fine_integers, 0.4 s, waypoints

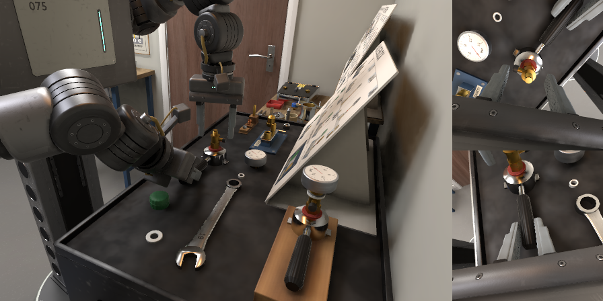R 500 -10 18, -8 74 -67, 99 10 0, 22. L 491 91 75, 0 0 -100, -88 -47 0, 56. Camera 845 -392 337, -49 74 -46, 82 57 4
49960,-1027,1800,-16230,-17953,-7210,2220,49120,9147,7502,26940,-16103,5,5562

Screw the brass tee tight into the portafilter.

49979,-1020,1782,-16237,-17953,-7201,1036,49596,9270,5620,31309,-2187,8,5562
